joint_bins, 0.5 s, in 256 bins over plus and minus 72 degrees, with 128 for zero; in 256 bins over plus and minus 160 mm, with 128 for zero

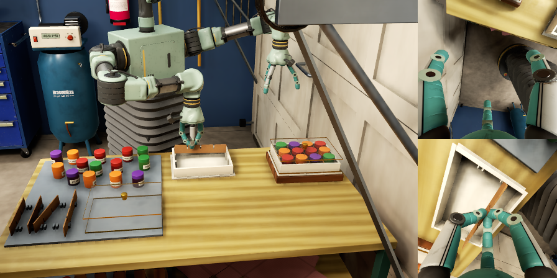R joints 91 26 -94 112 -129 109 84, 448 -88 78, 5 -6 -100, -84 53 -7, 0, tips 0 -10 146, 6 4 146, -6 4 146. L joints 115 51 -100 97 -114 120 -73, 490 307 234, 0 0 -100, 22 -98 0, 142, tips 0 82 147, 71 -41 147, -71 -41 147. Torso joints 286. Base. Camera 1525 -884 769, -69 56 -45, 63 78 0

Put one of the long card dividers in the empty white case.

125 129 128 129 125 125 130 0 128 128 128 128 128 128 128 128 128 128 128 128 128 128 128 128 255 128 128 128 128 128 128 128 128 128 128 128 128 128
